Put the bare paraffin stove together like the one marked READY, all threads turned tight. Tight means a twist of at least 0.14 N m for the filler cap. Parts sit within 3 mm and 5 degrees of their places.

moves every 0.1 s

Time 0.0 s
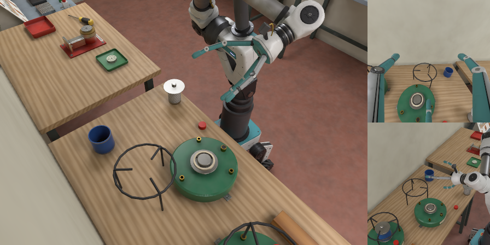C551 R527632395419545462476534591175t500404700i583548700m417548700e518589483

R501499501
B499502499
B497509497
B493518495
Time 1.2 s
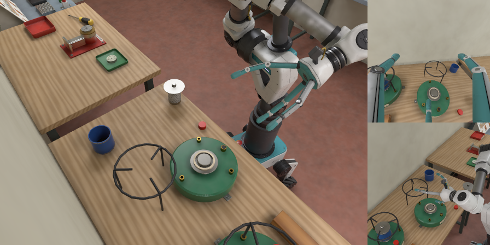C551 R550632372416545469484534593175t500404700i583548700m417548700e549590460

B475567479
B475568479
B475567480
B476564481
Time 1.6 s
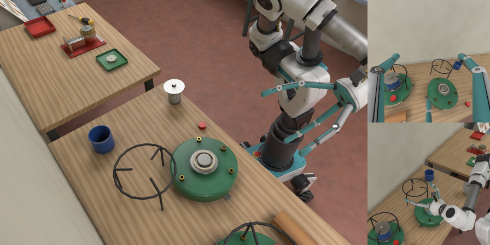C551 R568632353414545475490533594175t500404700i583548700m417548700e569589444

B477560482
B479555483
B482549485
B484543487
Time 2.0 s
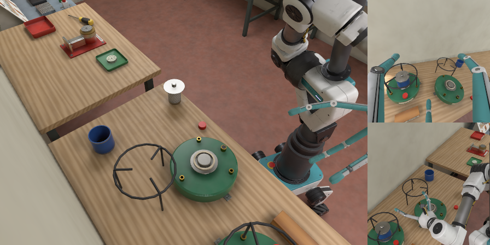C551 R579633338413545479494533594175t500404700i583548700m417548700e586589429

B487535489
B490527492
B493518495
B496509497
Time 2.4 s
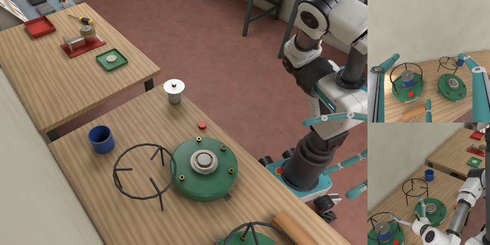C551 R584633331413545481496533594175t500404700i583548700m417548700e593589421

hold
hold
hold
hold
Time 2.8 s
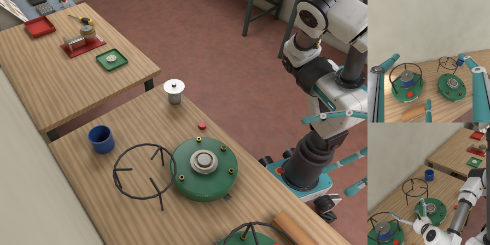C551 R584632333413545481497534594175t500404700i583548700m417548700e594589421

hold
hold
hold
hold
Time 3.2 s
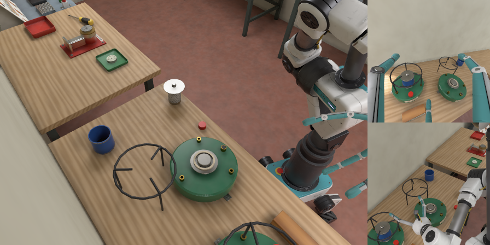C551 R584632332413545481497533594175t500404700i583548700m417548700e594589420

R499502504t500501500i499500500m501500500
R496505508t500507500i494497500m506497500
R491510516500500499500t500512500i490494500m510494500
R487513523500500498500t500511500i490494500m510494500
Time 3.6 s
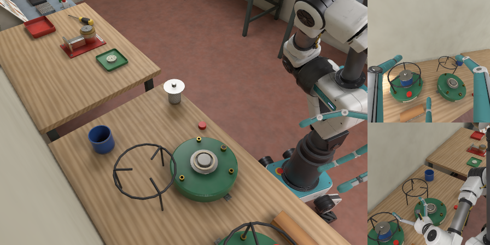C551 R583634334413545481497534594164t500412700i577544700m423544700e592589422

R481517533499501496500t500511500i491494500m509494500
R475520542498502494500t500511500i491494500m509495500e463497532
R470520549497504490500t500511500i491495500m509495500e455499541
R467520553496505487500t500511500i490495500m509495500e450503547
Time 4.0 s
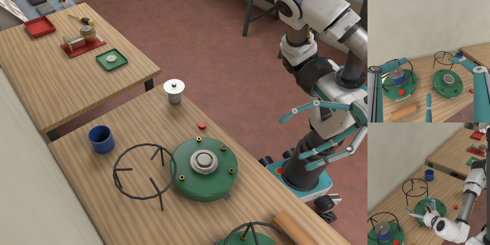C551 R574642350416551481502536593132t500428700i563536700m437536700e581588432

R466518555496506484500t500511500i490495500m509495500e447508553
R465517555496507482500t500511500i490495500m510494500e446513557
R465514555496507481500t500511500i490494500m510494500e448518561
R465513555496508481500t500511500i490494500m510494500e451522563
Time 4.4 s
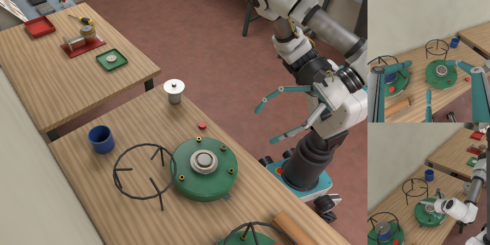C551 R564648367426565483514540591106t500441700i552530700m448530700e563591452

R464513555497508481500t500511500i490494500m510494500e456527565
R464514555498509481500t500510500i490494500m510494500e461530566
R465515554498509481500t500505499i493496499m507496499e466534566
R465515553498510481500t500519497i477487496m523487496e471537565
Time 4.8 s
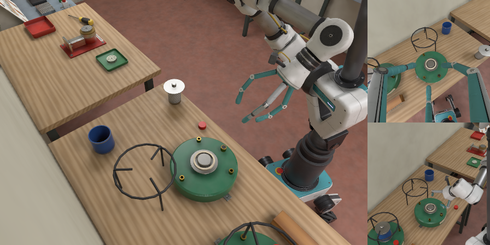C551 R550655389443581487534538586076t500455699i538522699m461522699e549601476

R465517553499510482500t500501500i498499500m502499500e477539564
R465519553499510482500t500497501i505503501m496503501e482542562
R465522552500510482500i511506502e486544559
R466524551500511482500m496502500e491543555
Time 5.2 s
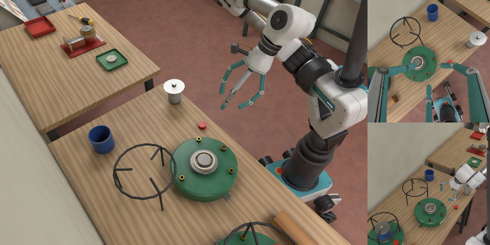C551 R539663408461592491552530580075t500456700i538522700m462522699e543615498

R467529549501511483500e495542550
R469533547501511483500
R471539543502511483500
R473544539502511483500
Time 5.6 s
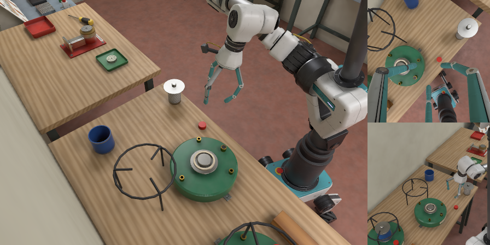C551 R529676425481598495567517572076t500456700i538522700m461522699e541629514

R476551533503510485500e500539529
R480555528503509487500e500535524
R486556520503507490500
R491554514502505493500
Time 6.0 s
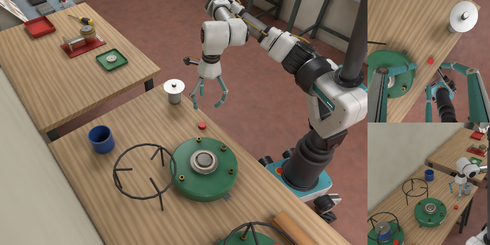C551 R524695435497600499576503565076t500456700i538522700m461522699e541642523

R495548507501503496500
R498541504501502498500
R500532501
R501524500
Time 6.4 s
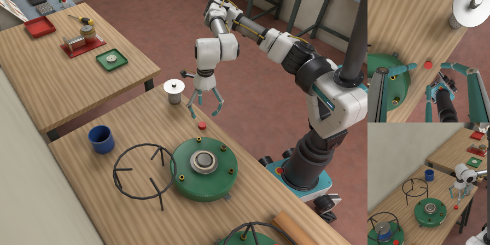C551 R523710437500600500577500563076t500456700i538522700m461522699e541650525

R501515500e502505505
R502509500e502502503
R501503499e502501504
R501501499
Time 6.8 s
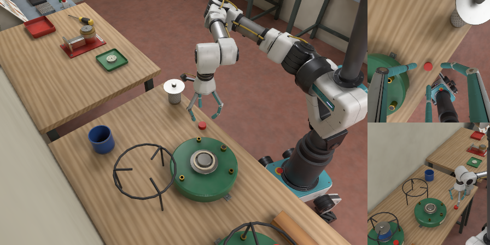C551 R523713437500600500577500563076t500456700i538522700m461522699e541651526

R501500499
hold
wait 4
R502498499
R503497498
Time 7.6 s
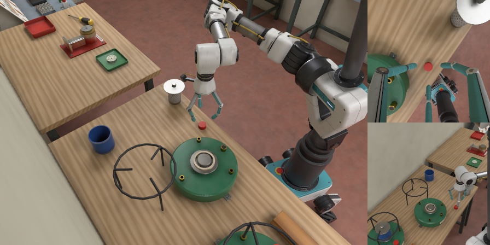C551 R523713437500600500577500563076t500456700i538522700m461522699e541651526

hold
hold
hold
R501503499t500502500i498499500m501499500
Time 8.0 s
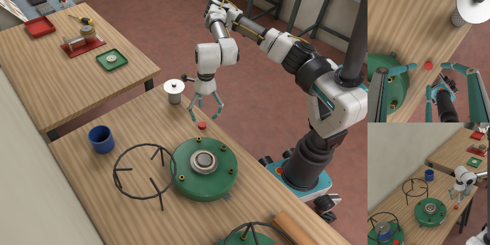C551 R523713436500600500577500563075t500456700i538522700m461522699e541651525

R502508499t500505500i496497500m504498500
R503516499t500505500i496497500
R503522498t500505500i495497500m504498500
R503526498t500505500i495498500m504498500
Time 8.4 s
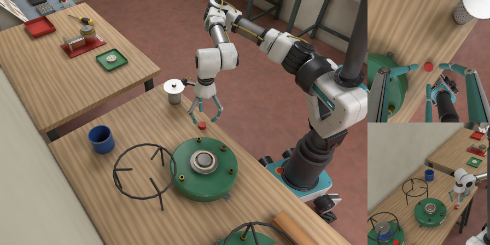C551 R524719436500600500577500563064t500462700i533519700m466520699e540653526

R503526498t500505500i495498500m504498500
R503524499t500505500i495497500m504498500
R502521499t500505500i495497500m504498500
R501516499t500505500i495497500m504497500
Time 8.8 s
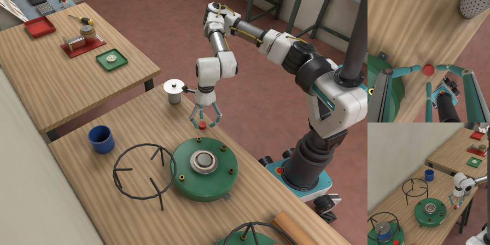C551 R524728436500600500577500563051t500469700i527516700m471517699e540657526

R501512499t500505500i495497500m504497500
Rt500505500i495497500m504497500
R501503500t500505500i495497500m504498500
Rt500505500i495497500m504498500
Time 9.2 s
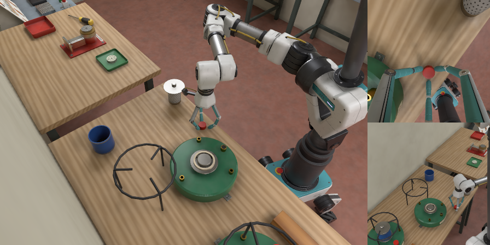C551 R524730436500600500577500563039t500475700i521512700m475514699e540659526

Rt500505500i495497500m504498500
Rt500505500i495497500m504498500
Rt500506500i495497500m504498500
Rt500500499i500499499m504498500
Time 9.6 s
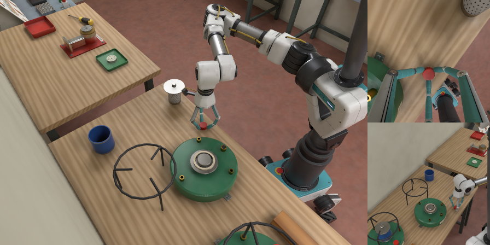C551 R524730436500600500577500563030t500480700i517511701m479512700e540659526

Rt500502499i497497498m502499499
Rt500509497i489492496m509495497
Rt500515496i482490494m514492495
hold
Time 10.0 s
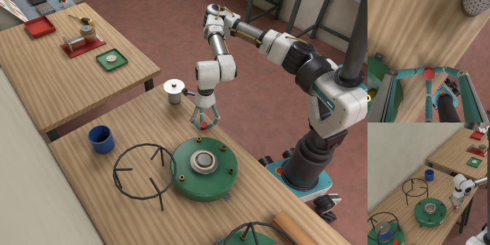C551 R524730436500600500577500563028t500481699i516511699m480511699e540659526

Rt500512496
R502498499i485489494m514491495
R502496499
R501493499
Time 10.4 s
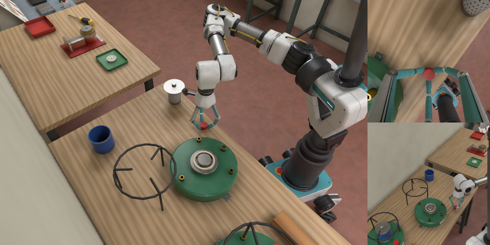C551 R524730436500600500577500563028t500481699i516511699m480511699e540659526

R501489499
R501482499500499500500e502491501
R502475498500497500500e502487500
R504467493500493500500
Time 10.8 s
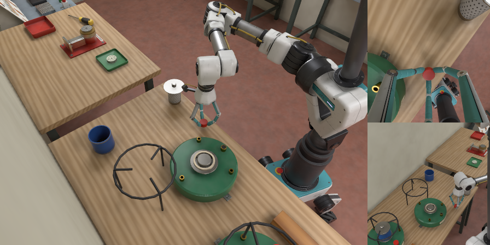C551 R524724436500600500576500565028t500481699i516510699m480511699e540656526

R507462488500488500500
R509460481500483500500
R512462476500479500500
R515467470500478500500
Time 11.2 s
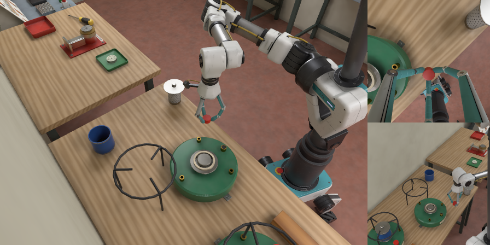C551 R527711429499600500561500579028t500481699i516510699m480511699e537650520

R516471466500477500500e488481470
R518476463500477500500t500512497m515492495
R518479462500477500500
R519484460500477499500
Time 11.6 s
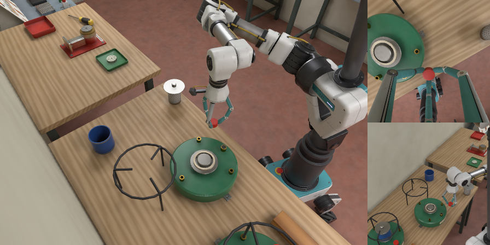C551 R532703416499600500537500593028t500481699i516510699m481512699e533644509

R520488459500477499500
R520494460500479500500e489494461
R519498461500481500500e490497463
R517505465499485500500e492501466
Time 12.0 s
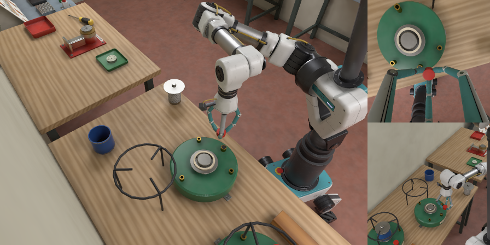C551 R538701403500600500513500599028t500481699i516510699m481512699e528641494

R515511470499489500500e493505471
R510516480499493500500
R506516490
R502513497
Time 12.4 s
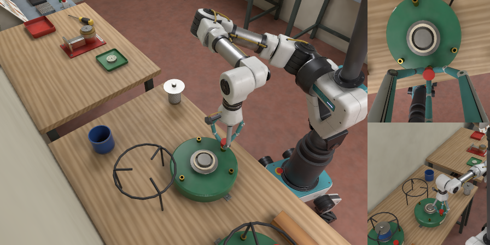C551 R541707396500600500505500600028t500481699i516510699m481512699e526642486

R501508499
R502505500
hold
hold
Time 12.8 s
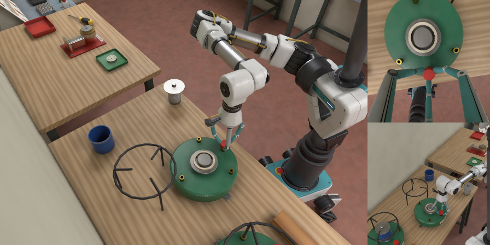C551 R541709396500600499505501600028t500481699i516510699m481512699e525644486

R501499499
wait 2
R500501500501501501500t500514496i482488493m517490494
R499502501i481487493m518489494
R498504501500501500500
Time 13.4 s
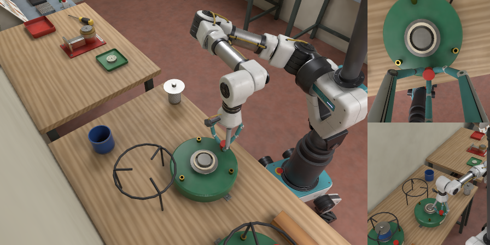C551 R541709396499600500506500600027t500481699i516510699m481511699e525644486

R499504501500501500500
R500505501
R501505500
R501504499
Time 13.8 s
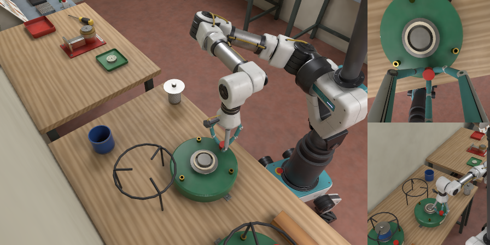C551 R540711397500600500506500600027t500481699i516510700m481511699e525645486

R501502499500501500500
R501501500500507500500t500516495i480487492m519489493
R501501500500515500500t500518495i477485491m522487492
R501501500500528500500t500520494i474484489m524486490e502495504
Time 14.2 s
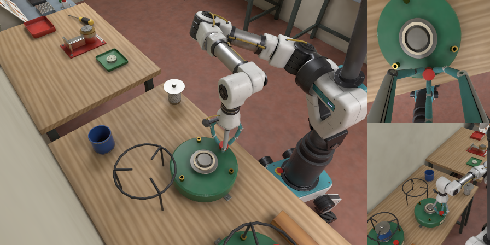C551 R540712397500600500517500599027t500481699i516510700m481511699e525646487

R500501501500540501500t500520493i473483488m525485489
R500500501500552501500
R501499502500560501500t500518494i476484490m524486491e505486505
R501499502500564501500t500520493i474483488m526485489
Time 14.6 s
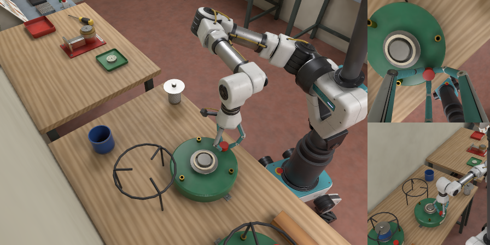C551 R540712397500600500570500571027t500481699i515510699m480511699e526642487

R502499502500565501500m527485489
R502498502500565501500e505487504
R502498502499566501500
R502498502500566501500e507482503
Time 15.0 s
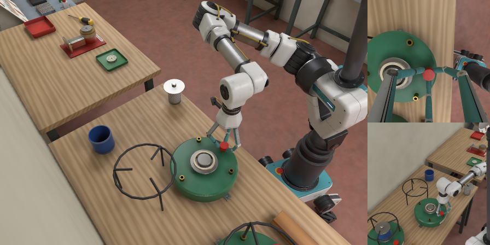C551 R541712398499600500600501501027t500482699i515510699m481512699e528637488

R503498501500566501500
R503498501500566500500
R504498500500566501500
R503498500500566501500e508482498
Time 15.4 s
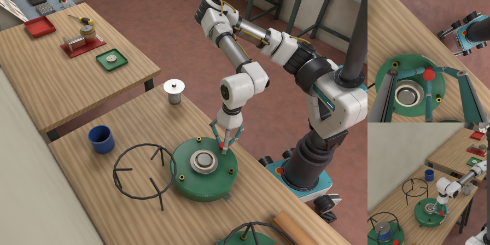C551 R541713398499600501571501430027t500482699i515510699m481512699e530631488

R504498500500565501500
R504498499500565500500e510479498
R504498499500565500500e510480497
R503498498500566501500e510480495
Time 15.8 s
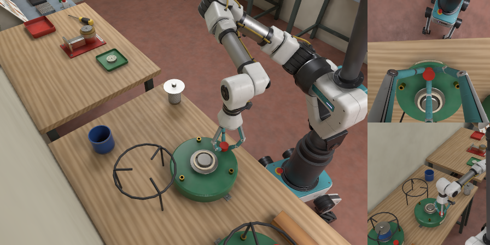C551 R542713397500600501502501400027t500482699i515510699m481512699e534624487

R503498498500566501500
R503498498500566501500e510482496
R502498497500565500500
R502498497500565500500e512480494
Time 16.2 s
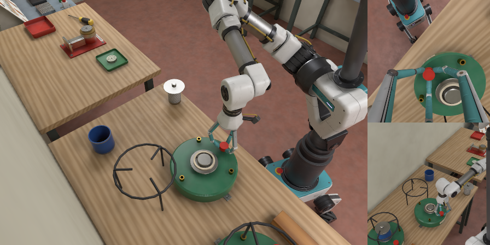C551 R542713397500600501431501428027t500482699i516510699m481512699e537617485

R501498497500565501500
R501498497500566501500e516476493
R501498497500566501500
R500498498499566501500
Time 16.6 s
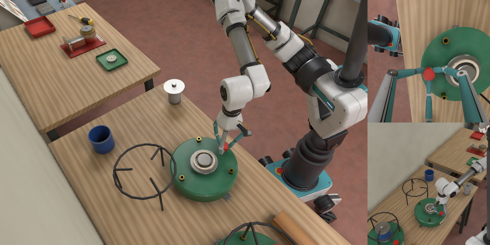C551 R542713396500600501401501488027t500482699i516510699m481512699e542610482

R500498498499565501500e507491498
R499498498499565501500t500519494i473484489m526483489
R499498498500562500500
R500498498500544500500
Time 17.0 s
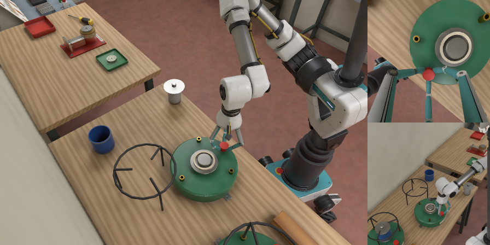C551 R541713396500600500426500567027t500482699i515510700m480511699e546605481

hold
hold
hold
hold
R501499500500493501500t500510497i487491495m514492495
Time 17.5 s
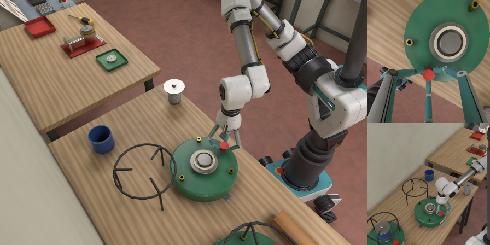C551 R541713396500600500435500576027t500482699i515510700m480511699e547603480

R502499501500485501500t500499500i500500501m500500501e496506503
R502500502500471501500i501500500m499501500
R502500502501459500500t500499500i502500500m499501500
R502500502501448499500t500499499i502500499m499502499e484520510
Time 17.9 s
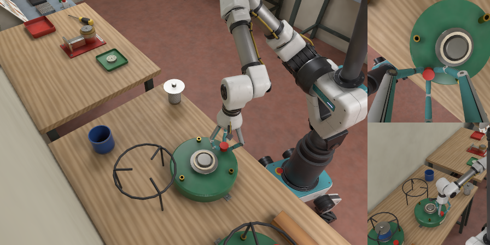C551 R541713397499600500416499554031t500479699i517512700m478512699e545606482

R502500501501441499500t500498500i502500500m498502500
R502499500500437500500t500495500i507503499m496503500
R501499500500435500500t500494500i507503499m498502500e483525508
R501499499500434500500t500496500i504501499m500500501
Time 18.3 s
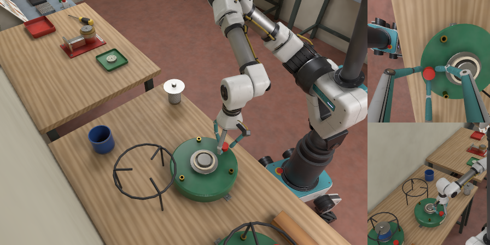C551 R541713397499600500401500485042t500473699i523515699m475514699e540614484

R501499499501434500500i501500500
R501499499501434500500e487522504
R501499500501435499500i500499501
R501499500500435499500e489521504
